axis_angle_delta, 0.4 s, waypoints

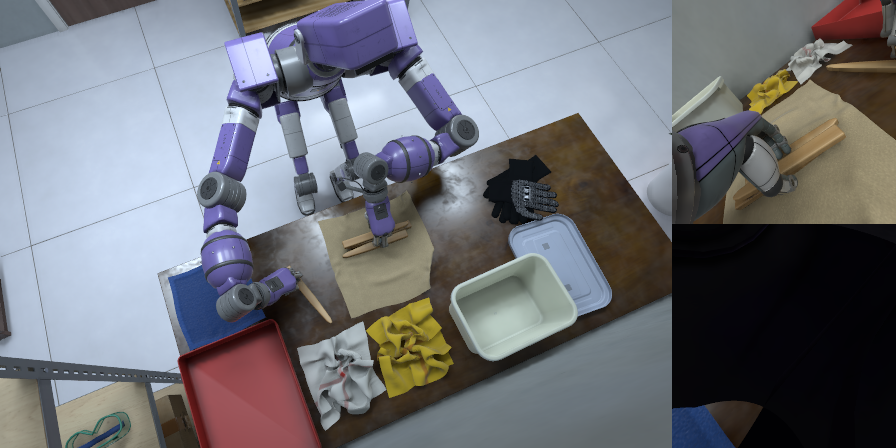R 589 -288 27, -1 4 -100, -32 95 4, 44, tips 15 17 124, 24 76 125, 6 76 126, -10 40 66. L 529 2 30, 2 0 -100, -100 -1 -2, 33, tips 15 -23 124, 24 -70 125, 6 -70 125, -10 -41 66. Base. Camera 883 -234 1200, -33 11 -94, 33 94 0

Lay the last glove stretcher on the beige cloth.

right position: 0.2 0.4 0.3; rotation: -0.80 -0.15 -0.58 2.9; gripper: 4.8; thumb: 0.0 0.0 0.0; index: 0.1 0.8 0.2; middle: 0.0 0.1 0.0; ring: 0.0 0.0 0.0
left position: 0.0 0.2 2.1; rotation: 0.23 0.97 -0.12 0.1; gripper: 3.5; thumb: 0.0 0.0 0.0; index: 0.0 -0.2 0.0; middle: 0.0 -0.2 0.0; ring: 0.0 0.0 0.0
base: 0.0 0.0 0.0
